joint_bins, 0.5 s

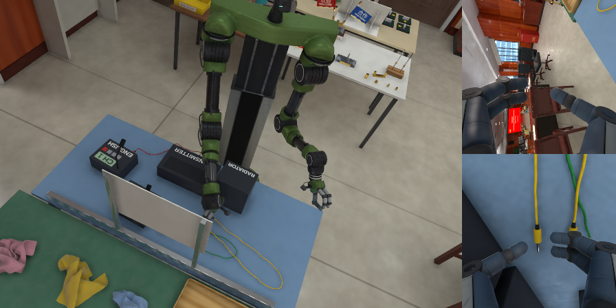R joints -15 31 47 24 -109 44, 552 -62 44, 0 -6 -100, 90 -45 2, 31, tips 0 -25 130, 12 24 130, -12 24 130. L joints 25 -10 125 0 -80 0, 530 432 287, 88 41 -26, -24 -11 -97, 32, tips 0 25 130, 12 -24 131, -12 -24 130. Torso joints 738. Base. Camera 1406 -75 1631, -62 2 -78, -17 97 16

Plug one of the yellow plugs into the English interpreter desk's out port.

129 128 117 128 142 127 64 128 128 128 128 128 128 128 128 128 128 128 128 128 128 128 64 128 128 128 128 128 128 128 128 128 128 128 128 128
